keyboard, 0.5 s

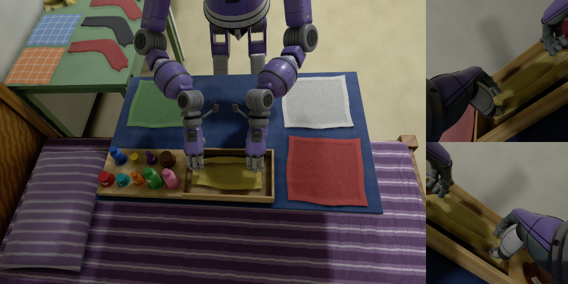R -171 944 485, 0 98 -21, -4 -21 -98, 30, tips 15 24 124, 21 69 125, 4 70 125, -13 69 122. L 10 943 468, -3 98 -21, 14 21 97, 30, tips 15 -24 124, 21 -69 125, 4 -69 126, -13 -70 122. Base. Camera 992, -12 85 51, 99 13 0

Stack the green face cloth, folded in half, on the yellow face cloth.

R> d2 r45 w24 i2 z8 thumb 0 -5 0 index 0 5 0 middle 0 5 0 ring 0 7 0 L> d5 r45 w23 i2 z6 thumb 0 4 0 index 0 -5 0 middle 0 -5 0 ring 0 -5 0
